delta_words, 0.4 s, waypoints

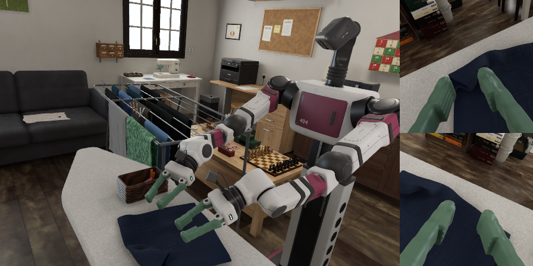R -84 434 635, -54 44 -71, -80 0 61, 28. L 1 436 526, -83 44 -34, -38 0 92, 28. Camera 1413, 3 34 94, 100 -8 0

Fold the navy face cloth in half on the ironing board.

R up 45 away 35 tipaway 0 open 15 L right 38 up 44 near 15 tipaway 0 open 15
